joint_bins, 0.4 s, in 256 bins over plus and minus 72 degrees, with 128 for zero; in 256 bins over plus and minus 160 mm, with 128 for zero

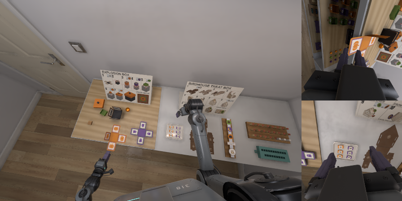R joints -12 -1 7 111 2 -99 -10, 358 -293 202, 0 0 -100, 0 -100 0, 94. L joints -43 14 11 84 -25 7 88, 201 331 43, 69 -25 -68, 65 -23 73, 22. Torso joints 762. Base. Camera 215 -11 989, 35 -7 -93, -20 -98 0

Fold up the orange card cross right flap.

128 128 128 128 128 128 128 255 144 129 122 96 126 161 119 60 128 128 128 128
